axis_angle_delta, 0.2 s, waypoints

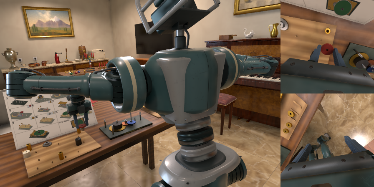R 268 -370 975, -1 0 -100, -50 -86 0, 110. L 424 321 874, 1 0 -100, 13 -99 0, 39. Base. Camera -481 416 1272, 86 -42 -28, -46 -89 -6

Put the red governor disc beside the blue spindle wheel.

right position: 0.0 0.0 0.0
left position: -0.5 -5.0 1.8; rotation: 0.00 0.00 -1.00 4.5; gripper: 3.6
base: 0.0 0.0 0.0
